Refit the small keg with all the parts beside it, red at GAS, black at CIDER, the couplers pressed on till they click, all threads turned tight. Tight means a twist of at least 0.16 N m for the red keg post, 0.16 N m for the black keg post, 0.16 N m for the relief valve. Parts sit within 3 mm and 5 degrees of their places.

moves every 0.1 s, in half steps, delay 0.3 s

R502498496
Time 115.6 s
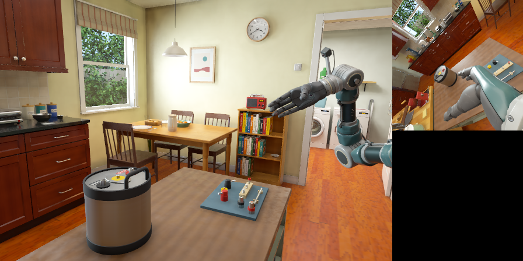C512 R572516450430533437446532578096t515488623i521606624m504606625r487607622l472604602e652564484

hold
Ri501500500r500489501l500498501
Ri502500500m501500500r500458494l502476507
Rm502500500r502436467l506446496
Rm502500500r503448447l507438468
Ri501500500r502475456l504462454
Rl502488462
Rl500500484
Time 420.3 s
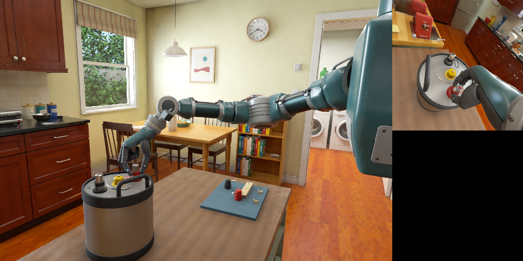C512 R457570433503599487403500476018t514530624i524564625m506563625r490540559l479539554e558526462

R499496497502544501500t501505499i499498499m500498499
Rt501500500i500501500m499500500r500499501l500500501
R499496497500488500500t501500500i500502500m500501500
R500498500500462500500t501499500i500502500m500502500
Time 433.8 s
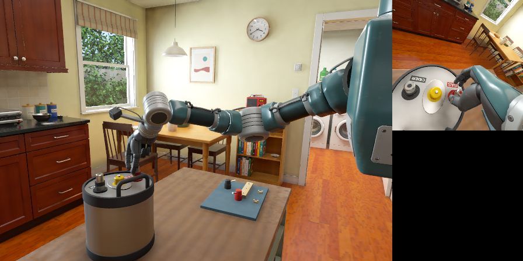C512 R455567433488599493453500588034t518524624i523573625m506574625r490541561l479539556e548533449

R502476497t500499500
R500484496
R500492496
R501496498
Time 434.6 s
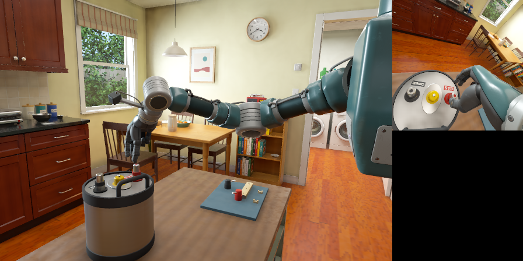C512 R455557433488599493453500588040t515519624i523574625m507575626r490540566l478539559e546530449

Rt499496501i499505501m499494497
Rt499486502i497516502m498479485
Rt500476500i495525500m499473468
Rt500474498i494525497m501476456
Rt501481497i495516496m501488468
Rm501497485
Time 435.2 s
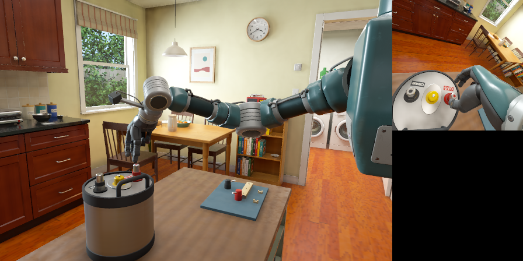C512 R455557433488599493453500588044t515515625i522581627m505567621r490540566l478539559e546530450

Rm500499494
Rt500499500i499500500m500501496
hold
Rt499507502i499494502
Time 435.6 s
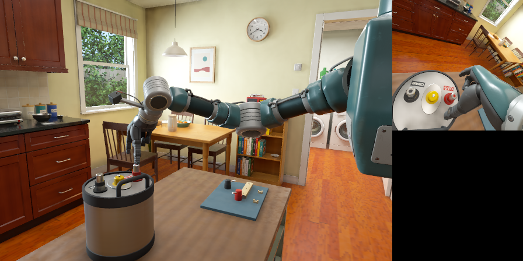C512 R455557433488599493453500588070t515489623i516605623m506543579r490540566l478539559e546530450

R504490500t500512501i500485502
R513480506502502501500t500511501i500482502
R530484523501506503500t500511500
R551496543500510504500t500511500i500489500e547506538
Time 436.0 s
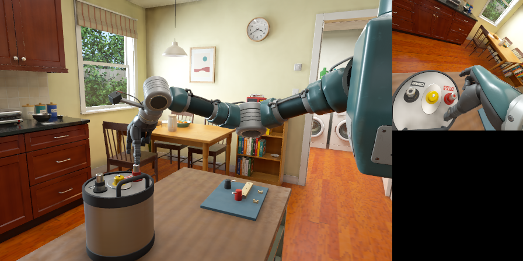C512 R455557433488599493453500588070t515489623i515604624m506544575r490540566l478539559e546530450

R571508563500516507500t500512500i500489500e570512551
R583516575501520510500t500512500i500489500e588518552
R586526577500524512500t500510500i500496500e595520548
R585528576500526514500t500499500i500498500e598518540
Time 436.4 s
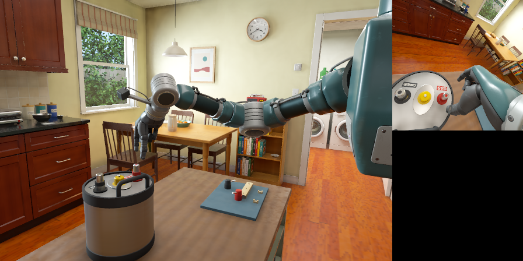C512 R461555439485599494457499590046t515504625i515586626m506544575r490540566l478539559e551530455

R582530572500528514500t500502500i500494499m500500498r500500499l500500499e599514533
R582532572500530514500i500497500m500499500r499500500l500500501e601510527
R582536572499532516500t500504500e598504521
R581536574499532516500t500501500i500499500m500500501r500500501e595498517
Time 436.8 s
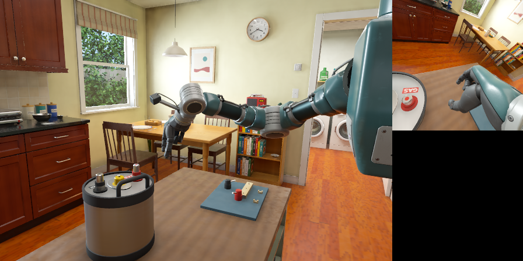C512 R479560456475597497473496596030t515515625i515577626m506544575r490540566l478539559e572534465

R579536573501532517500t500504499i500496499m500500498r500500499l501500499e593494513
R580540571501532517500t500503500i500501500m500501500r501500500l501500500e591490509
R580540571500530514500t500502500i500502500e583484507
R578542572500530514500r500500501e575478504
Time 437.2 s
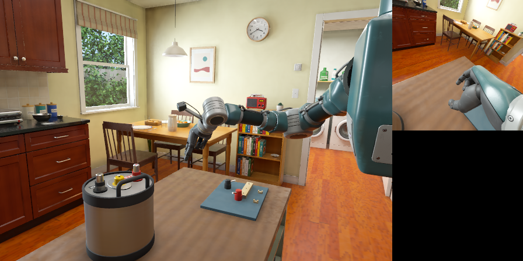C512 R496568473464593504497494600027t515517625i515574626m506543574r490540566l478539560e593535470

R578544572500530514500
R578546572500528514500
R578550572500526514500
R576552571500524512500
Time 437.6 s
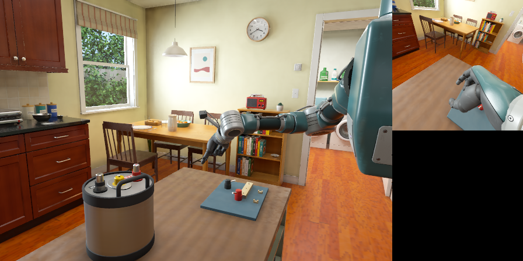C512 R513577490455588514521495598025t515519624i515574625m506544574r491540566l479539560e612532471

R572556570501520510500
R567560570500514507500e524484499
R554560557501508503500e513494498
R536556541502504501500
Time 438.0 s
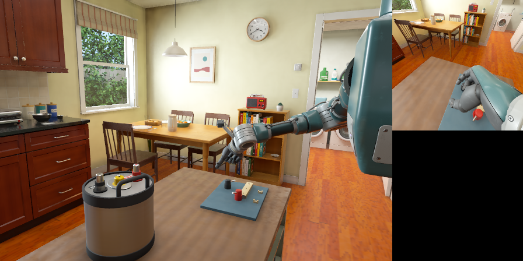C512 R530588507449583523540499592025t515519625i515575625m506544574r490540566l479539560e624527471

R515552521
R502544508
R498526499
hold
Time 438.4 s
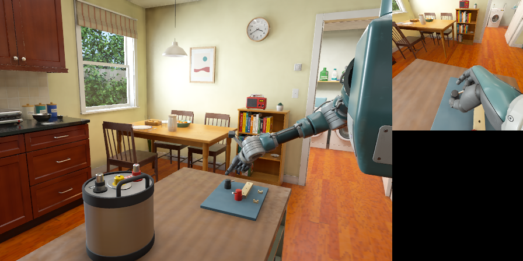C512 R541601520448581527546500589025t515519625i515575625m506544574r490540566l479539560e627526470

hold
R499498497
hold
hold
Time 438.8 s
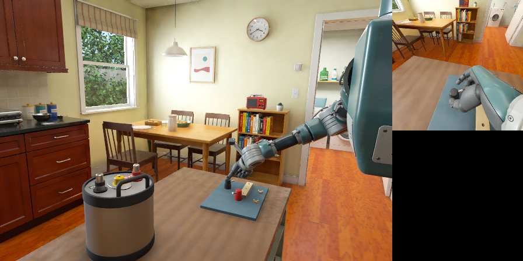C512 R541607521448581527546500589025t515519625i515575625m506544574r490540566l479539560e626530469

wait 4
R501496498
hold
hold
hold
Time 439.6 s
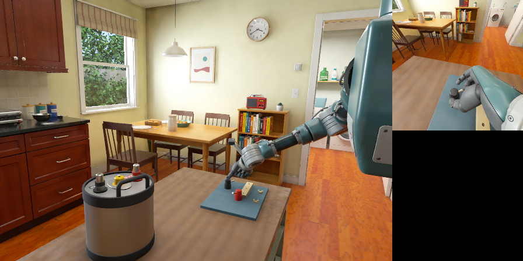C512 R541607521448581527546500589025t515519625i515575625m506544574r490540566l479539560e625530469

R497508501
R496518502
R499524502
R500522500t500503500i500498500
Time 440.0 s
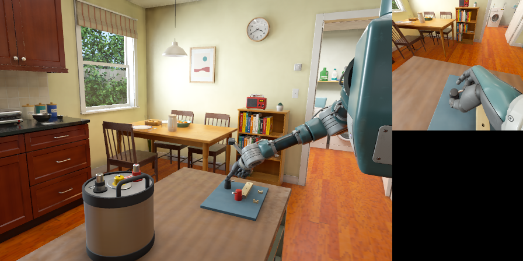C512 R541607522448581527546500589025t515519625i515575625m506544574r490540566l479539560e626530469

R501514498t500506500i500496500
R501508498i500496500
Rt500505500i500496500
Rt500504500i500496500
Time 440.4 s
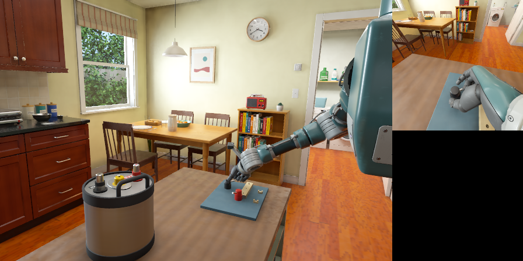C512 R540612522448581527546500589024t515520625i515574625m506544574r490540566l479539560e624534468

Rt500504500i500496500
Rt500505500i500495500
Rt500505500i500495500
Rt500502500i500495500
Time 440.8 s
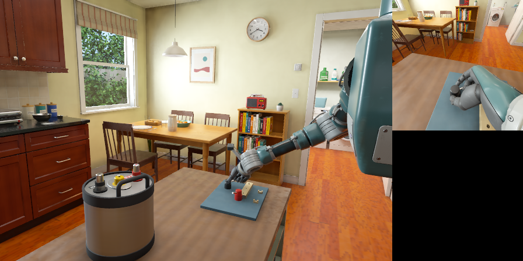C512 R540613522448581527546500589015t515526625i516569625m506544574r490540566l479539560e623535468

Rt500505498i500495498m500500499r500500499l500500499
R499496497t500512496i501489496m500500497r500500497l500500497
R500480496t501518494i502484495
R495460492500498500500m500500497r500500497
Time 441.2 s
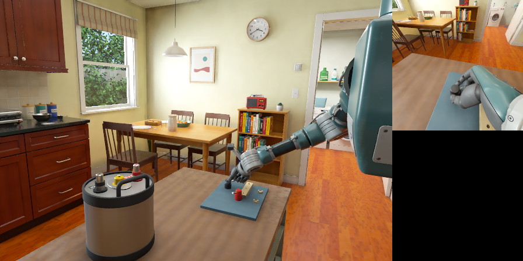C512 R541613522448581527546500589011t515529625i516566626m506544574r490540566l479539560e623535468

R480444476500492500500m500500497r500500497l501500498
R463432458500488500500m500500497l501501498
R448428439500482500500m500500497r500500497l501501498e497474512
R436428429500476500500m500500497r500500497l500500498e491480511
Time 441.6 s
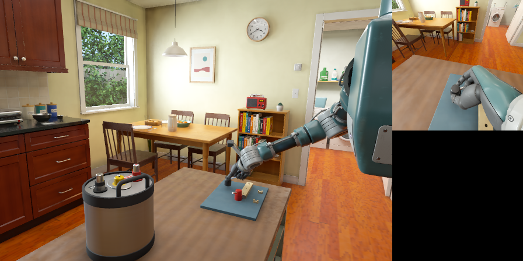C512 R540608521448581527545500589009t515530624i515565625m506544571r490540563l479539557e624532468

R430432423500474500500e486490508
R429436421500472500500m500500497r500501497l500500498
R429440421500468500500
R426442421500466500500m500500497l500501498
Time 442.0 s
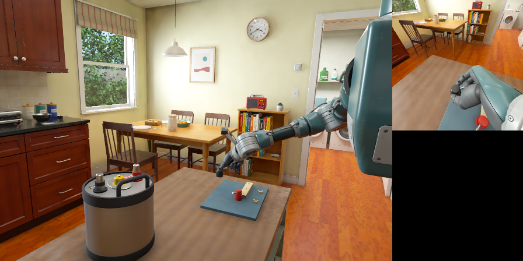C512 R527592508445581519532500595009t515530624i515565625m506544567r490540560l479540554e624527471

R426444421499464502500
R426446421499464502500m500501498r499501499
R426448419502464501500e457508504
R426448419502464501500
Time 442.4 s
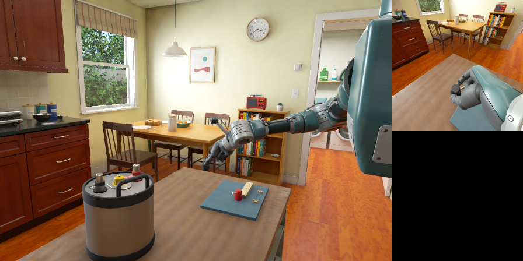C512 R511580491442582505508500600009t515530624i515565625m506544564r490541557l479541552e619528471

R425450420500462500500i503484495r500502499l500501499
R425452420500462500500
R424454417499464502500
R422454416499466502500e428504495
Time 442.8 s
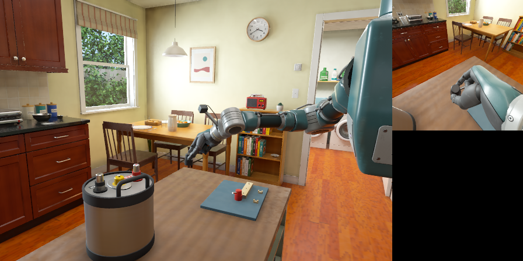C512 R494568473443581489481500598010t515530624i515565625m506545563r490541556l478541552e609531472

R422456416500466500500
R422458416500466500500
R422462414500470500500
R420464413500472500500e410494475
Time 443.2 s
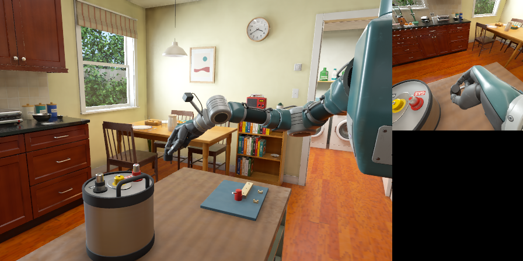C512 R477559455448581474455500589010t515530624i516565625m506545563r490543556l478542551e594534471

R418466412499474502500e409490469
R417470410499478502500e408490462
R419480410500482500500e409494453
R425490413502488501500e417496448
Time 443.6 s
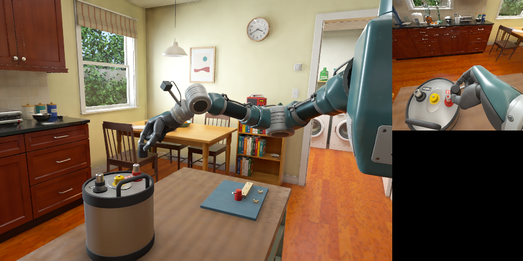C512 R460551436456581462436501577010t515530624i516565625m506545563r490543556l478542551e575533466

R440508430e438504452
R458522450e460508461
R479532473499500502500
R493532489t502516496
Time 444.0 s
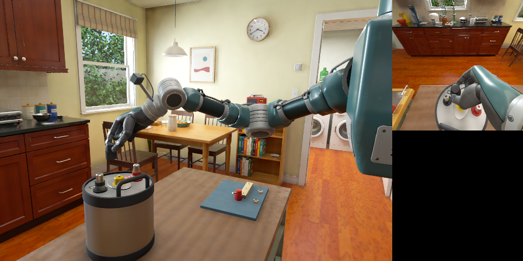C512 R442548417460581458427500568010t515530624i516565625m506545563r490543556l478542551e555532456

R500522496500500500500
hold
hold
hold
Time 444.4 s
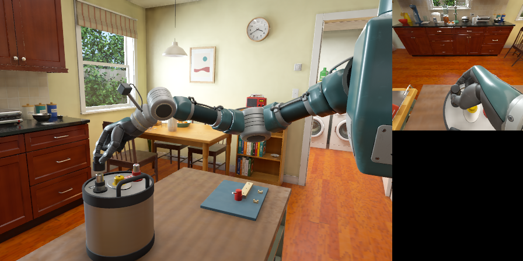C512 R438554413460581457427500568010t515530624i516565625m506545563r490543556l478542551e550534451

R501498498
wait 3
R502502497
R501504494t503516495i501484495
R501506494
R502506497
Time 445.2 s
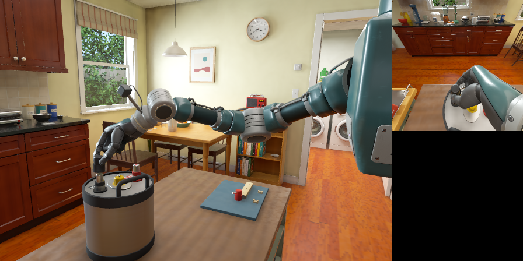C512 R438555413460581457427500568010t515530624i516565625m506545563r490543556l478542551e550535450

R502508497
R501510498
R501512498
R502510497
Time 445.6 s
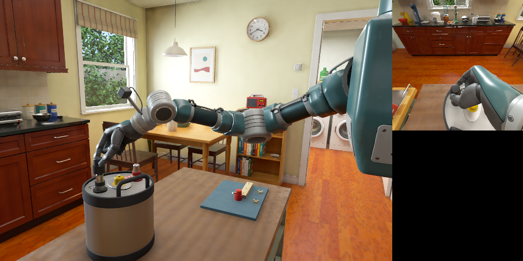C512 R438556412460581457427500568010t517530624i515565625m506545562r490543556l478542551e550535450

R502510497
R500510496t500516495
R500510496
R502510497
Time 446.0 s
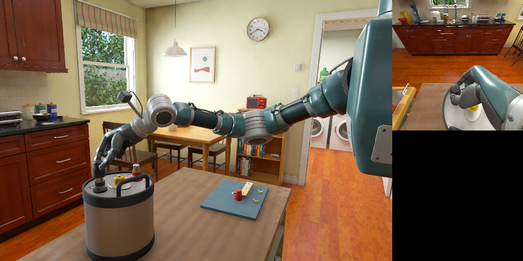C512 R438559412460581457427500568010t517530624i515565625m506545562r490543556l478542551e551536450

R501510498
R501508498
hold
hold
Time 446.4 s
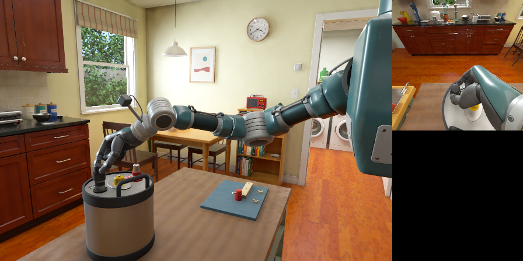C512 R438561412460581457427500568010t516530624i515565625m506545562r490543556l478542551e551538449

R501504498t501523491i504477491
R502508497t501526490i505474490
R502512497t501528489i505473489
R501516498
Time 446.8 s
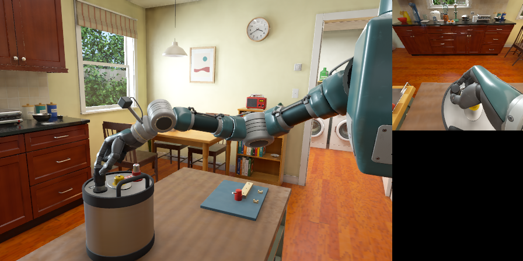C512 R438562412460581457427500568010t516530624i515565625m506545562r490543556l478542551e551538449

R499520497
R499524497
R499530497
R499534497
